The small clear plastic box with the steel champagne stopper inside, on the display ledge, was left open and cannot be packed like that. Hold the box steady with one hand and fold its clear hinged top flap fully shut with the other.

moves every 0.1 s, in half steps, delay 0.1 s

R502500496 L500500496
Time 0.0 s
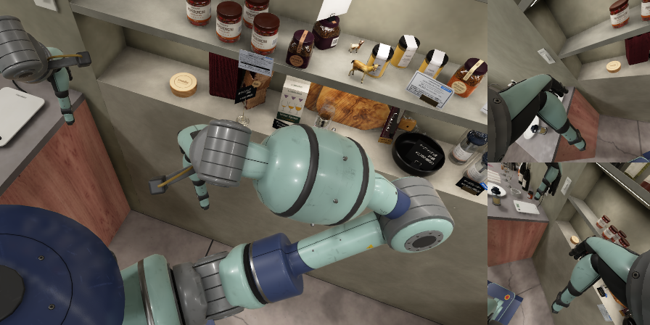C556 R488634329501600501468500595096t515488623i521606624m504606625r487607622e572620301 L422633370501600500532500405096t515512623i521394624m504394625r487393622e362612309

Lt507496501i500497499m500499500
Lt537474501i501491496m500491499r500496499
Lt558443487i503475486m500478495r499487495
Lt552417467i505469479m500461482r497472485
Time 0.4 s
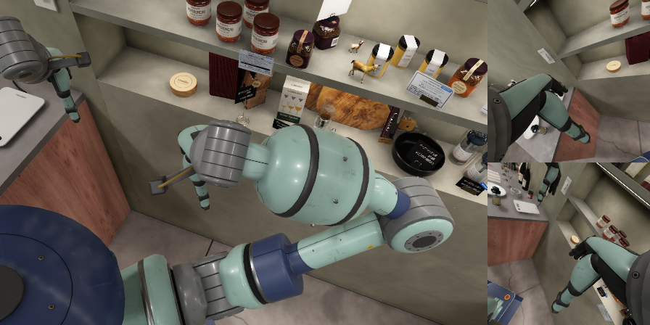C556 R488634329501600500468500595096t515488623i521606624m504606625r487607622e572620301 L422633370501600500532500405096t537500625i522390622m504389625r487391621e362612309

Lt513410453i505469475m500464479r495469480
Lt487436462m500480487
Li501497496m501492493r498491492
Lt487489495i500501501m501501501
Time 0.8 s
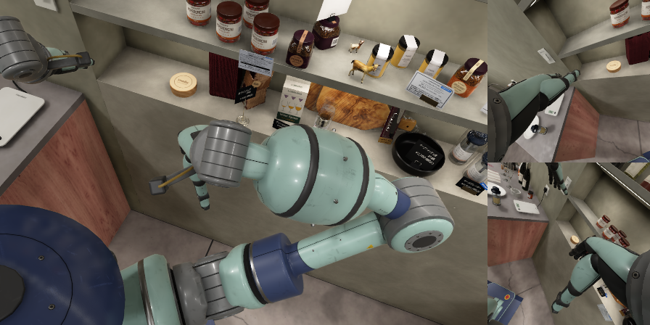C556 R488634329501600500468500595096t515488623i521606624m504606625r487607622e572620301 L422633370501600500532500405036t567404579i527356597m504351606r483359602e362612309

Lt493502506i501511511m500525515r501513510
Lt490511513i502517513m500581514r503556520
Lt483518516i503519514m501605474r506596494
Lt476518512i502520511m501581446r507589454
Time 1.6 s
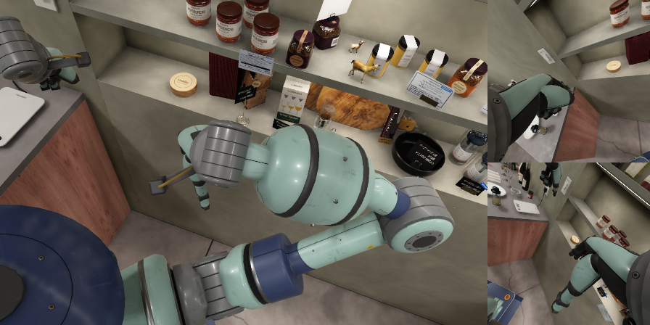C556 R488634329501600500468500595096t515488623i521606624m504606625r487607622e572620301 L422633370501600500532500405000t533420594i528393624m505461569r490463561e362612309

R504502504500500502500t500503501i500497501m500496500r500496500 L504500500502502500500t500501500i500497498
R510506516500500506500t500507501i500493501m500493500r500493500 L510504504502504500500t500501500i501497498e504506508
R519512532498502512500t500510501i500490501m500490500r500490500 L516508510502506500500i501496497m500500499e506502504
R529518547498502520500t500511500i500489500m500489500r500490500 L522510513504508498500i501496497e506506508
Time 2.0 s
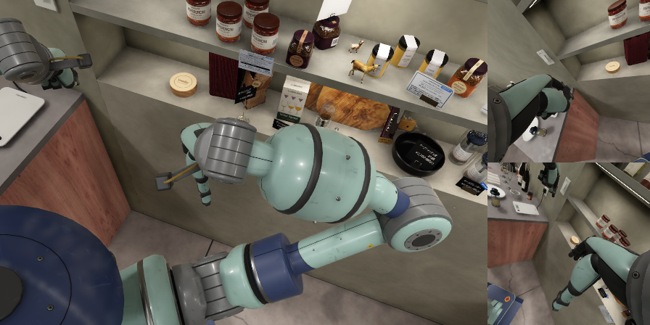C556 R488635330499600500468499595096t515491624i521602625m504603625r488603622e573622302 L422633371501600501531500405000t533421595i528394624m505460565r490462559e362612309

R541526561499504524500t500511500i500490500m500489500r500489500 L528516519506512498500i500496497e506518520
R550532573499504528500t500502500i500499500m500499500r500494500 L533520525508514498500i500496497e507526528
R556536577499506530500t500513501i500493501m500496500r500494500 L537524531508516496500i500496497e509530532
R558538577499508530500t500503500i500499500m500498500r500499500 L543528533510520496500i501496497
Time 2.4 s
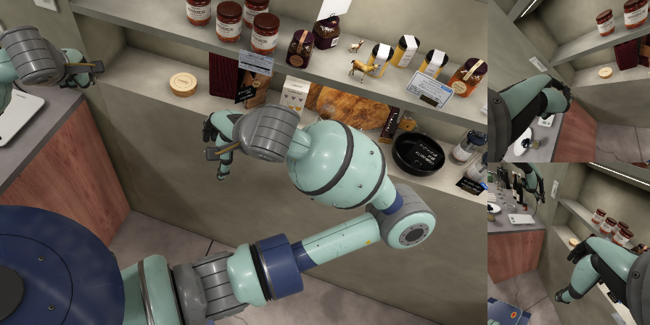C556 R497642346478598499471495596075t515502624i521591626m504592625r488590622e580642312 L429637377502600505522505403000t533422594i528394624m505460564r490462559e364612310

R562538575499510528500t500504500i500497500m500495500r500497500 L545530533510522496500i501496497
R566538570501512526500i500499499m500496500 L545532533510522496500i501496497
R572538566501514526500t500512499i500494500m500496500 L547532533512520496500i500496497
R575538562499516526500t500499500i500500499m500499500 L547532533512520496500i500496497
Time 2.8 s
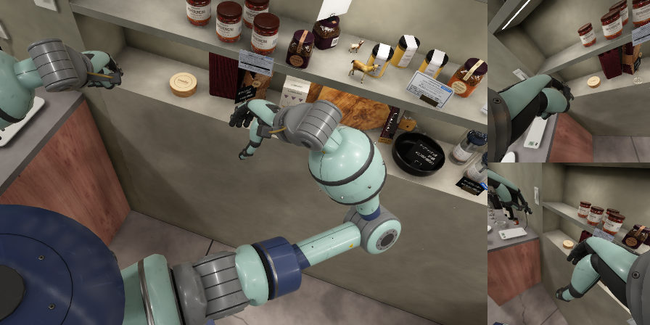C556 R509650363457590500480490598065t515508625i521587625m504587625r488587622e581673321 L439644385507599512506511401000t533422594i528394624m505460564r490462559e366618316

R577538558499518524500t500503500i500497500m500498500e480590498 L547532533510522496500i500496497
R581538554501520524500t500494500i500502500m500501500 L545534533510522496500i501496497
R585538546501524522500 L545534531512520494500i501496497
R587538540498526520500m500501500e491548472 L545534531512520494500i501496497e515544528
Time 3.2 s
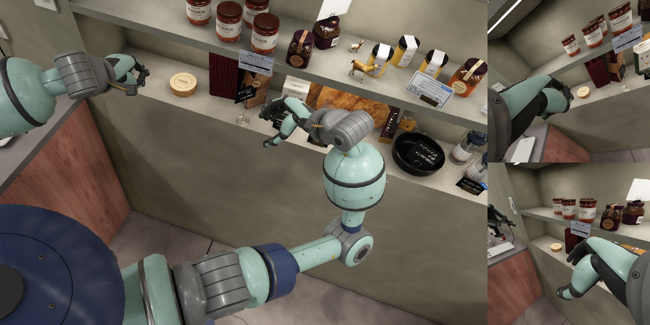C556 R526658377440580506496489599061t515510625i521586625m504586625r488587622e575697322 L449652394512598518491519402000t533422594i528394624m505460564r490462559e369625322

R591536536498528518500t500498500e497536466 L545534531510520496500i500496497
R595534530498530516500 L547534527510522496500i500496498
R593534526500530514500 L545536529512522496500
R591536526498532514500 L545538531512520496500
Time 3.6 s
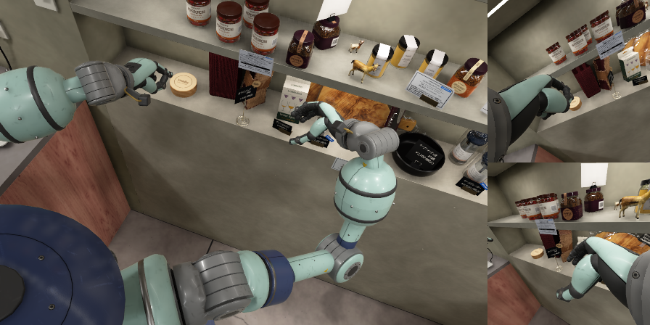C556 R545666385432571519518492598064t515507624i521587625m504587625r488587622e572708316 L459660401518596523476527407000t533422594i528394624m505460564r490462559e372632327

R589538528498530512500 L545536531512520496500
R587540532498528512500 L545536527512522494500
R585544538498528512500 L545538527512520494500
R579544544500526510500 L547538527512520496500
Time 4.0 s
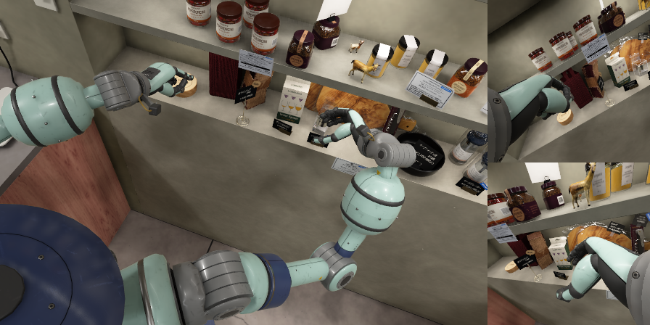C556 R564675394431564533540496592065t515507624i521587625m504587625r488587622e569714313 L469668409525593528463536414000t533422594i528394624m505460564r490462559e377641332

R571546548500522508500 L545538527510520496500
R567550554500518508500 L545540527510520496500e538550515
R559550561500516506500 L543536523512518496500
R552550567502514504500 L538532519512518496500
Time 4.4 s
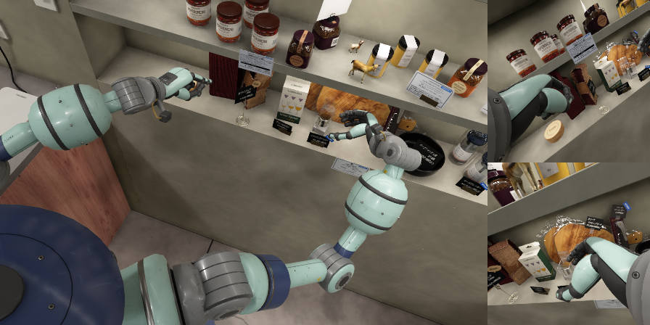C556 R578685404432560542552500585065t515507624i521587625m504587625r488587622e568716313 L477676415531590530453542423000t533422594i528394624m505460564r490462559e383650335

R542544563502510502500e495488534 L530528513508514496500
R529540557502506502500e493486538 L526522507506512498500
R519528546 L520516506506510498500
R513518532 L514512502504506498500
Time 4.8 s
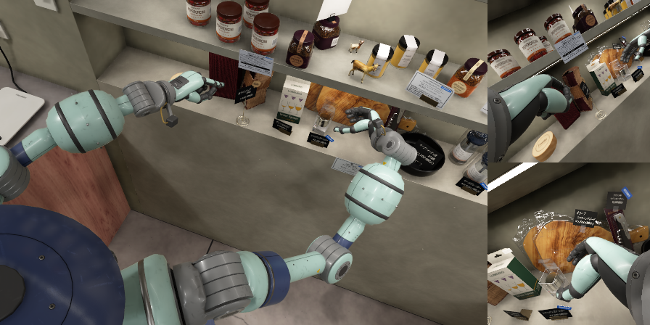C556 R588696420433558547558501581065t515507624i521587625m504587625r488587622e568714318 L486682420537587532445549432000t533422594i528394624m505460564r490462559e390657337

R506510516 L508508496
R500502504502500500500 L504502492502502500500
hold
hold
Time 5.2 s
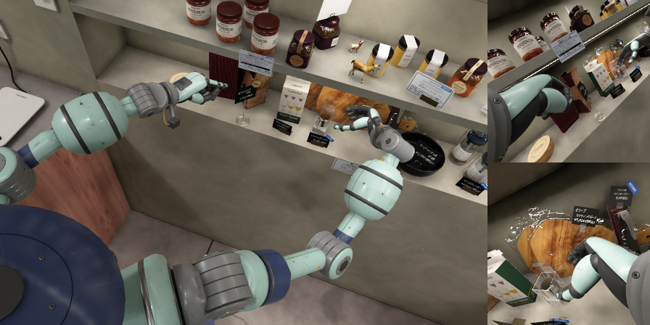C556 R589698424434558547558500581065t515507624i521587625m504587625r488587622e568713320 L487684421539586533444550434000t533422594i528394624m505460564r490462559e392659337

hold
hold
hold
R500498494 L502498488
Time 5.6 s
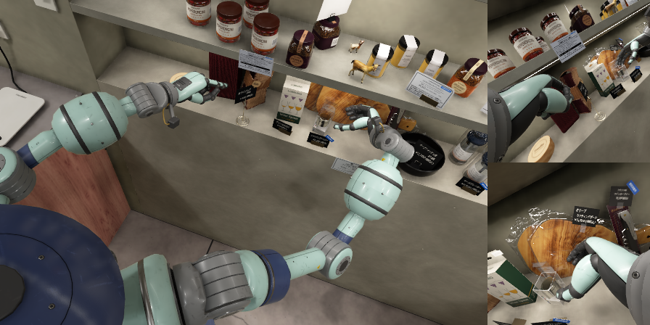C556 R589698424434558548558500581065t515507624i521587625m504587625r488587622e568713320 L487684422539586533444551435000t533422594i528394624m505460564r490462559e392659337

hold
R500498494 L500498490
hold
hold
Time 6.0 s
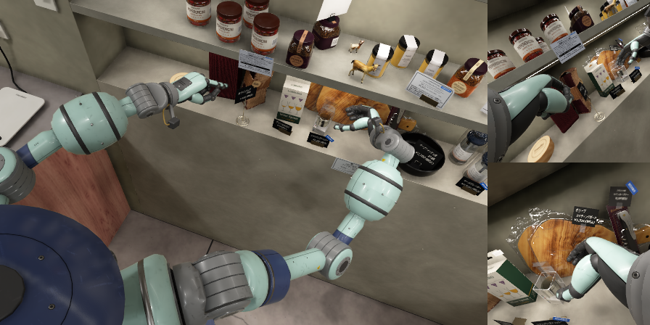C556 R589698423434558548558500581065t515507624i521587625m504587625r488587622e568713320 L487684421539586533444551435000t533422594i528394624m505460564r490462559e391659337

R488502498500504500500
R472506499502506500500
R458514503502506500500
R452518507500508500500t500501500i500499500m500498500r500498500
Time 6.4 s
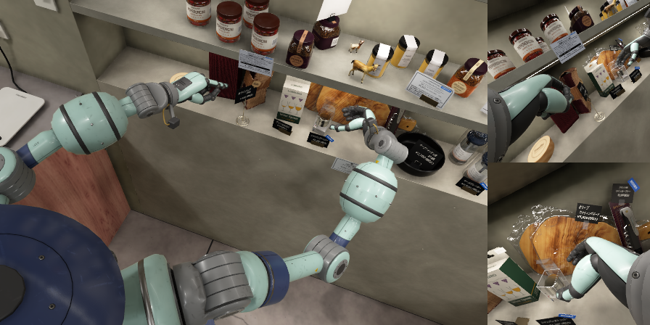C556 R585699424435557550561500579065t515507624i521587625m504587625r488587622e566715318 L487684421539586533444551435000t533422594i528394624m505460564r490462559e391659337

R458518507t500503500m500499500
R468516507500502500500t500510500i500495500m500497500r500495500
R476514507t500502500i500498500r500498500e482510516
R482512504i500499500m500499500r500497500
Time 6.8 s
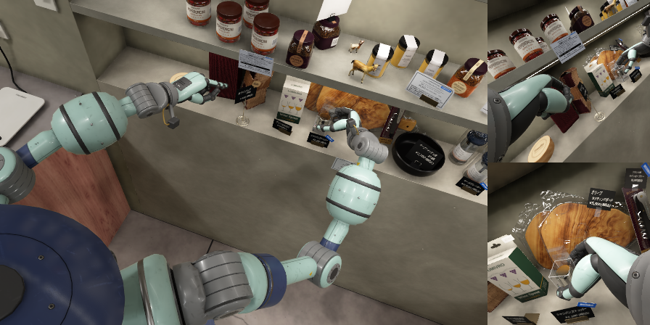C556 R576703426437558552564500577057t515512625i521584625m504585625r488584622e563721317 L487684421539586533444551435000t533422594i528394624m505460564r490462559e391659337

R490506502t500508499i500495499m500496499
Rt500501500i500499500m500499500
Rt500504500i500497500m500498500
Rt501510499i500493500m500495500r500494500
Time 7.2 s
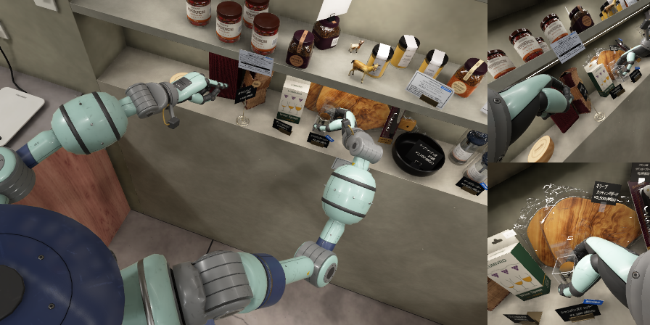C556 R575705427437558552564500577051t515516624i521581625m504582625r488582622e561722317 L487684421539586533444551435000t533422594i528394624m505460564r490462559e391659337

Rt500503500i500496500m500497500r500497500
Rt500503500i500495500m500495500r500495500
Rt499497500i500495500m500495500r500499500
hold
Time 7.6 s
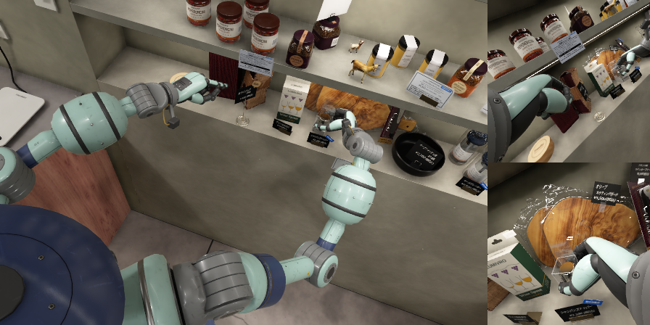C556 R575705427437558552564500577042t515520624i521576625m504578625r488578622e561722317 L487684421539586533444551435000t533422594i528394624m505460564r490462559e391659337

Ri500495500m500495500r500501500
Rt500499500i500501500m500495500
Rm500495500
Rt501508499i500496499m500499499r500499500
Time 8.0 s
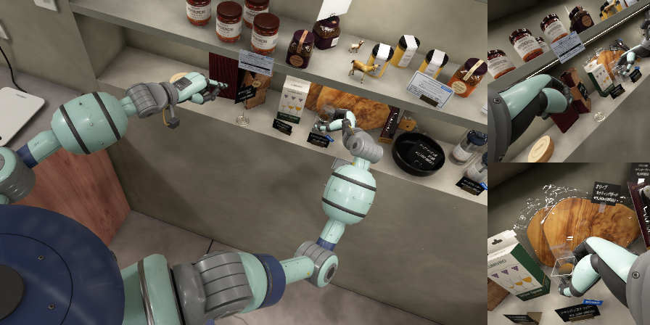C556 R575705427437558552564500577041t515517624i521573625m504573625r488578622e561722317 L487684421539586533444551435000t533422594i528394624m505460564r490462559e391659337

Rt501518497i500490498m500498499r500498500
Rt502527494i500485497m500495498r500496499
Rm500493498r500496499
Rt502524494i499484497m500491498r500496499
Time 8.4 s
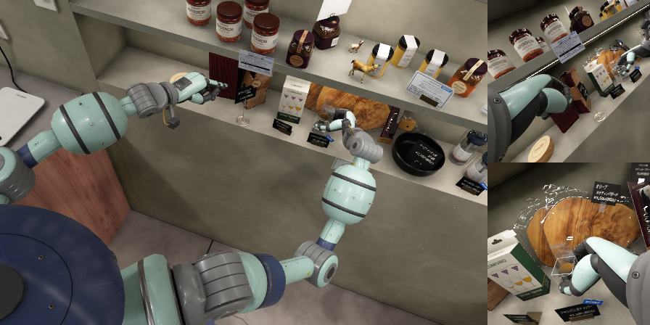C556 R575705427437558552564500577037t515521624i521572625m504573625r488576621e561722317 L487684421539586533444551435000t533422594i528394624m505460564r490462559e391659337

Rt502524494i499484496r500497500
hold
hold
hold
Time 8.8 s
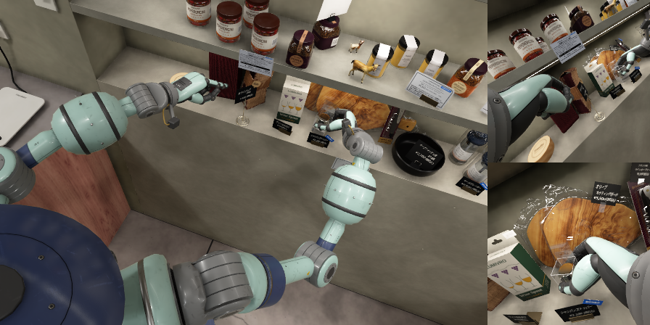C556 R575705427437558552564500577036t515520624i521571625m504572625r488574621e561722317 L487684421539586533444551435000t533422594i528394624m505460564r490462559e391659337

hold
R500488496
R498474494 L498498490500502502500
R494454490 L496496488
R488442484 L496494488498504502500
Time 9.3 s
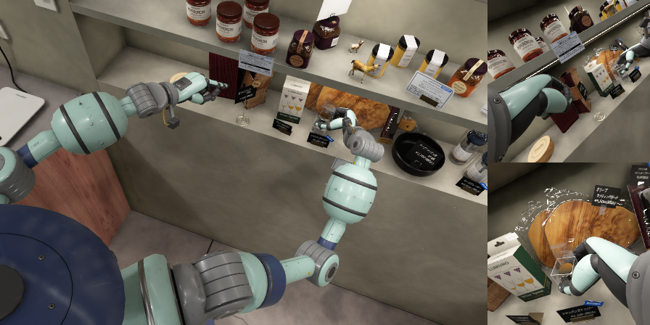C556 R575703427437558552564500577036t515520624i521571625m504572625r488574621e562721318 L487684421539586533443550435000t533422594i528394624m505460564r490462559e391659337

R477430477e510478518 L496494486498506502500
R465424469500500502500t501525493r500498500e508480518 L494494486498506504500
R453426461e506484512 L492494488498506504500
R443438455 L492492488498508504500
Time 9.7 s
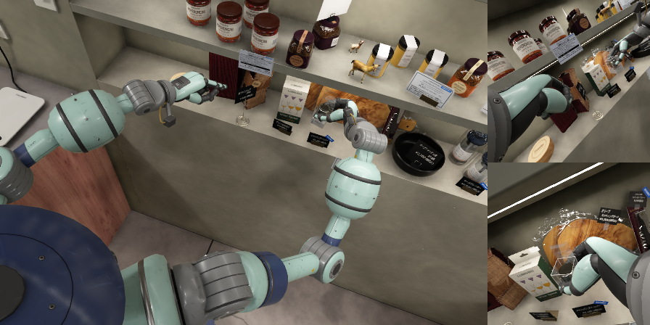C556 R570688422437558552564500577036t515520624i521571625m504572625r488574621e565718319 L486683420538587530440548437000t533422594i528394624m505460564r490462559e390659337

R429460454500496500500 L492492486498510504500e508506502
R419480456500494500500 L492492484498510506500
R415500462500492502500 L490488484498510506500
R413514466500492502500e478524499 L490488484498510506500e506508502
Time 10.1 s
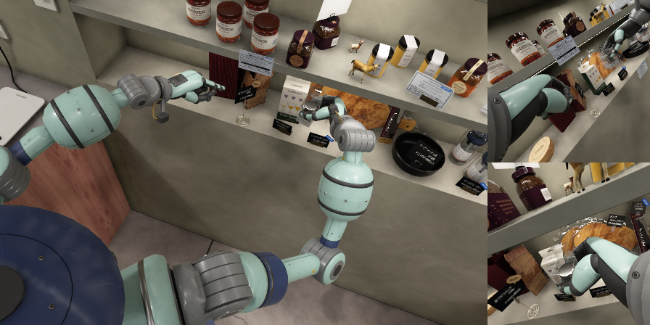C556 R555679413437558551563500578036t515520624i521571625m504572625r487574622e564719318 L484682418537589526434545440000t533422594i528394624m505460564r490462559e390657337

R411524470500490500500e474528499 L488490486498512506500e508504502
R411524474500490500500e478524499 L488488484498512506500e512504502
R412526480500490500500e480520504 L490490484498512506500e514508502
R410524486500490500500 L492490484498510506500e514506502
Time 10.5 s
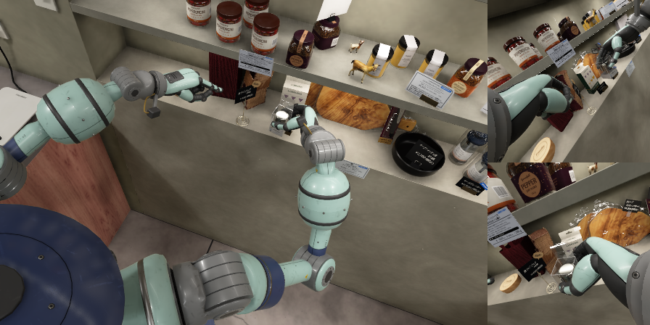C556 R535684407434558547558500581036t515520624i521571625m504572625r487574622e559725315 L481680416535591521427541445000t533422594i528394624m505460564r490462559e389655336

R410520492500490502500 L494490486498510506500e516508500
R408516496500488502500 L492490488498508506500e518506502
R410516500500488500500 L494494488498506504500e518504502
R412514504500488500500 L494494488498506502500e516504502
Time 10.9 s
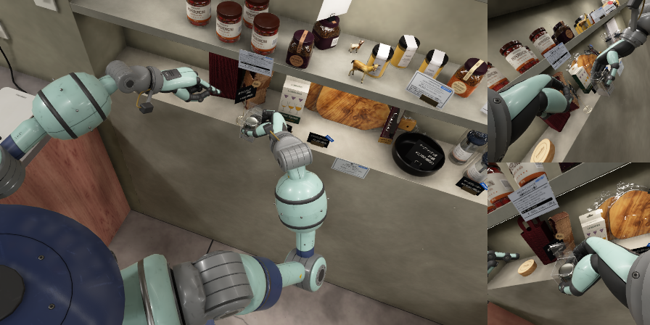C556 R517688405431558543553500585036t515520624i521571625m504572625r487574622e555729316 L480678415533593518422537450000t533422594i528394624m505460564r490462559e389653336

R424512506500490500500 L496494490498506502500
R438506505500492500500 L496494490500504504500
R456504503500494502500 L498496490
R472502501502496502500 L498496492500502502500
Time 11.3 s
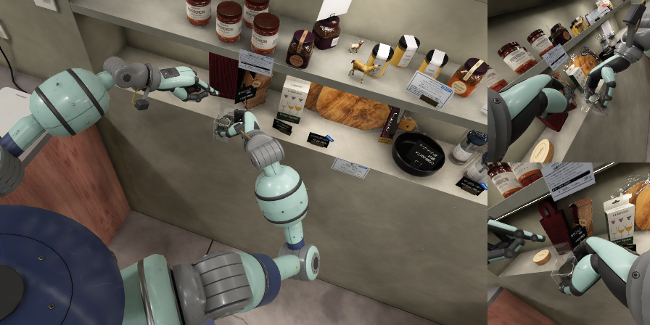C556 R497692407427558537545500589036t515520624i521571625m504572625r487574622e552729322 L478677413531594515419535454000t533422594i528394624m505460564r490462559e389651336

R486500498t500525493r500497499
R498498496500498500500
hold
hold
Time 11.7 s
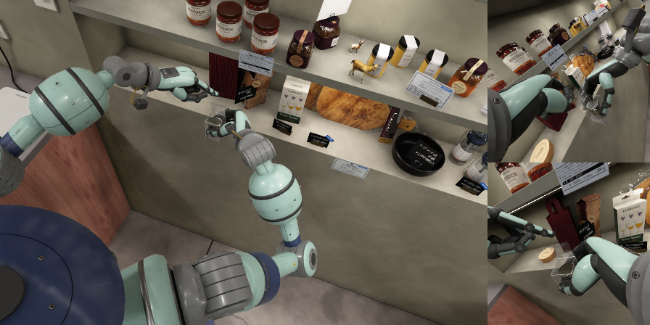C556 R493692407426558535543500590036t515520624i521571625m504572625r487574621e551729323 L478677413531594514418534454000t533422594i528394624m505460564r490462559e389651336

hold
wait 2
R504498498
hold
hold
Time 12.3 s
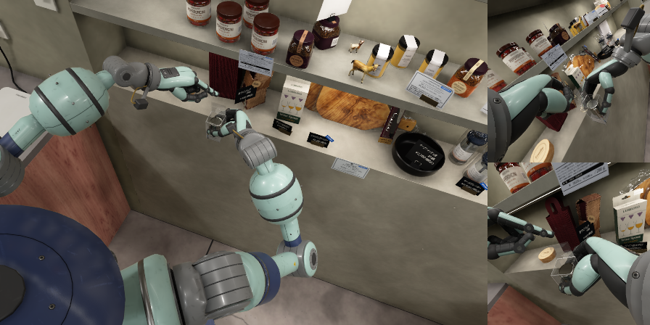C556 R493692407426558535543500590036t515520624i521571625m504572625r487574621e551729323 L478677413531594514418534454000t533422594i528394624m505460564r490462559e389651336

hold
L506510492
L512522490
L510524486
L504520482
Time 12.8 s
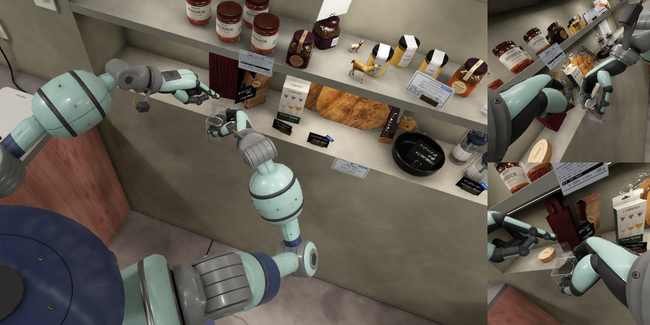C556 R493692407426558535543500590036t515520624i521571625m504572625r487574621e552729323 L479680413531594514418534454000t533422594i528394624m505460564r490462559e390653336

L495512468
L489504454i501496497
L485504454i501496497
L487510458i501496497
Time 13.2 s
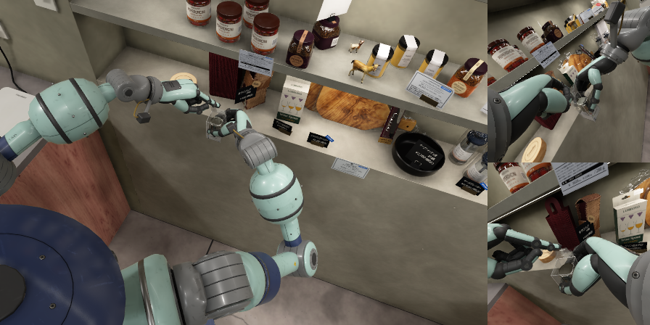C556 R494692407426558535543500590036t514520624i521571625m504572625r487574621e552729323 L479683407531594514418534454000t533422594i528394624m505460564r490462559e383653335

L491518468i501496497
L495524478i501496498
L498524486e498522504
L498520492
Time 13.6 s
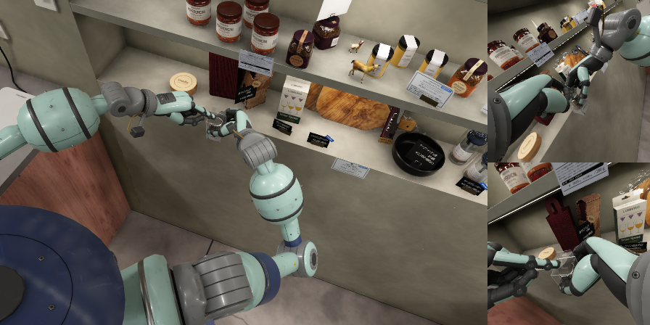C556 R493692407426558535543500590036t514520624i521571625m504572625r487574621e552729323 L477687401531594514418534454000t533422594i528393624m505460564r490462559e377652334

R502498496 L500518498i500497497
L502524502i500497497
L502526504
L502526504i498501499
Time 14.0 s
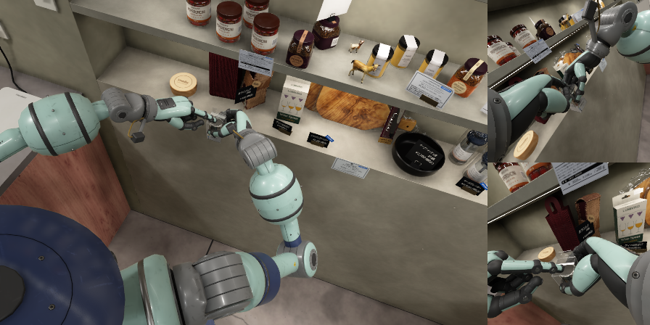C556 R494693407426558535543500590036t513520624i521571625m504573626r487575621e551729323 L477691401532594514418535455000t533422594i530389621m505460564r490462559e376654335

L502524504i497501500
L500524502
Rt505523494m501489496r501496499 L500520500i495503501
Li495505503
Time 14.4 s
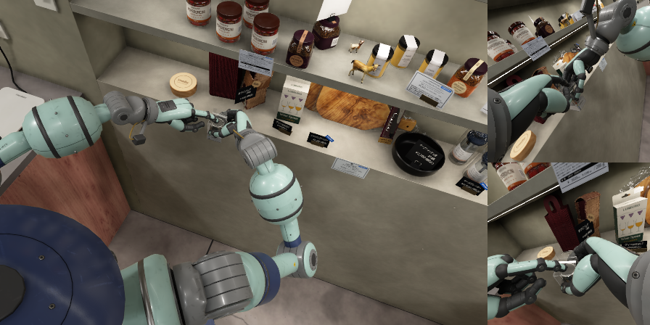C556 R494693408426558535543501590036t511522624i521572625m503574626r487577622e551729323 L477694402534593515418537456000t533422594i533384617m505460564r490462559e376657335

Li494507504
Li493508504
Rt506523494 L500514500i493508504
L500520500i492509504
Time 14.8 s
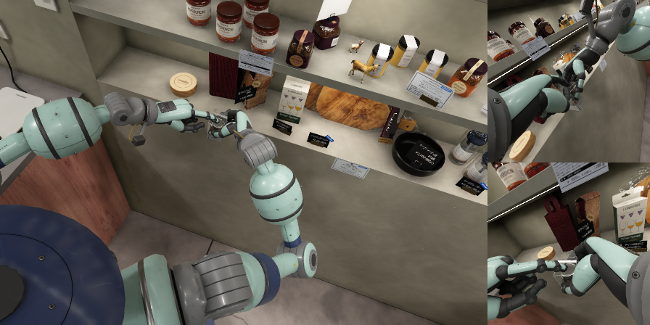C556 R494693408426558535543501590036t512522624i521572625m504574626r487577622e551729323 L477694402534593515418537456000t533422594i532384617m505460564r490462559e376658335

L498526500i492509505
L498528498i493510505
Rt505523494m501491497r500496499 L498530498i493511506
Li493513506
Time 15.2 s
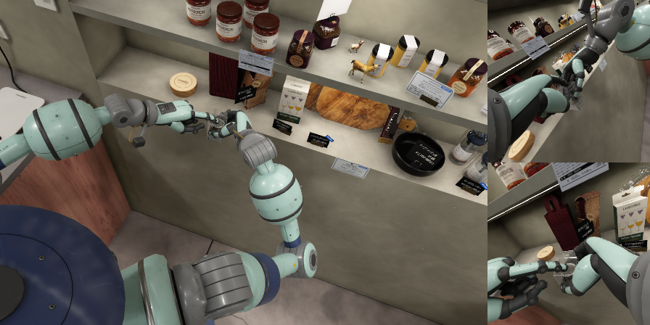C556 R494694408426558535543501590036t512522624i520572625m504575626r487577622e551729322 L477695402535592515419538456000t533422594i531382617m505460564r490462559e376659335

Li492515507
hold
Rt506523494r501496499 Li492517507
Li492519507
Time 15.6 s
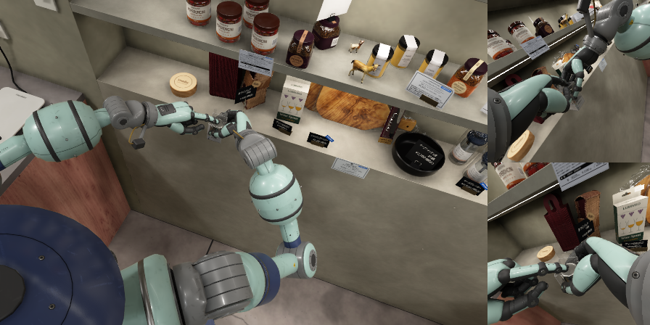C556 R494694408426558535543501590037t511523624i520573625m504575626r487578622e551729322 L477696402536592516419539456000t533422594i530381617m505460564r490462559e375659335

L498512498i492521508
L496500498i492521508
L490482496i493521507
R506484492 L480466496i494522506e504482498
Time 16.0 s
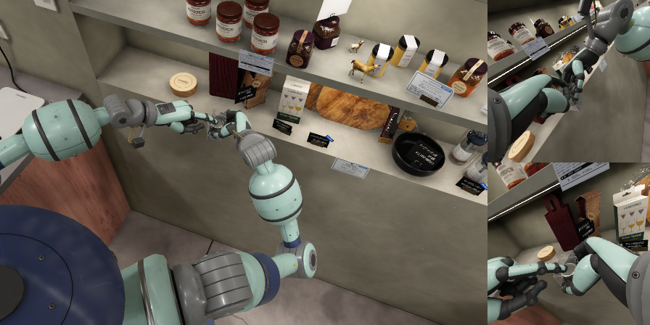C556 R493694408426558535543501590037t511523624i521573625m504575626r488579622e551729322 L477694402535592515419538456000t533422594i528386620m505460564r490462559e375658335

R518486492502502500500 L462452495
R530490491500504500500t503525493i500485496m500493498 L448444493i497516503
R546492489500506500500e502500496 L436446494i502498500
R562488489500508500500 L428454496i505488497
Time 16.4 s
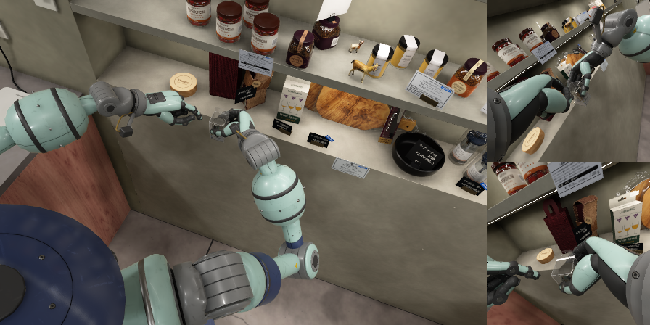C556 R496692407427558536544500590036t514521624i521572625m504574625r488576621e553728322 L469685401532594514418535455000t533422594i522408626m505460564r490462559e371652333

R576486488500510500500t500525493r500499500 L432468498i506485497
R586484490500510500500 L444480497i504490497
R590482492500510500500e514490496 L460490497i502492497
R592478496500510500500e512488502 L472492499
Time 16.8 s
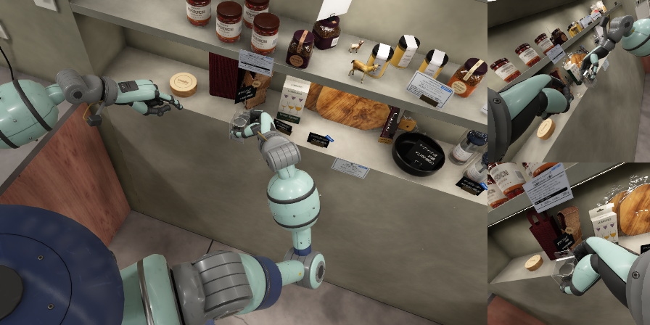C556 R512689405430558541550500586036t513521624i522571625m504574625r488577621e556728316 L455678401531594514418534454000t533422594i528395623m505460564r490462559e360651329

R588476502500510502500e514482508 L488496496i501497499
R588474506500510500500e518476512 L496496496
R586474510500510500500
R584472514500508500500
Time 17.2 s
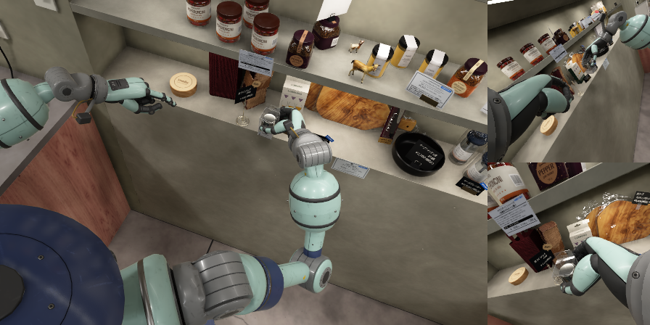C556 R532684406433557546557500582036t512521624i522571625m504574625r488577621e559726315 L451677401531594514418534454000t533422594i529390621m505460564r490462559e358652328

R584472520500508500500
R585476524500508500500
R585488528e517468524
R583500530502506500500e511474522
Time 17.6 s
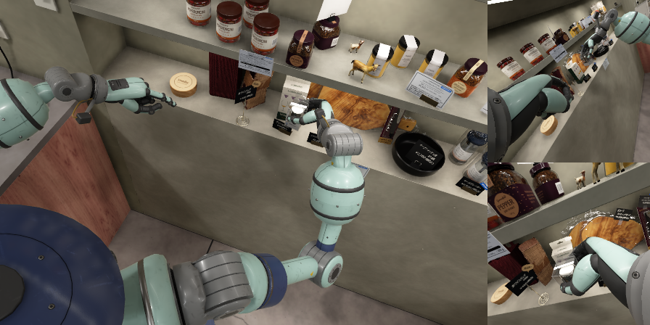C556 R550679411435557550561500579036t512521624i522571625m504574625r488577621e564719317 L451677401531594514418534454000t533422594i529390622m505460564r490462559e358652328

R575520534t500525493m500493499e506482516
R567538536500504498500e500488514
R555556537
R545566533
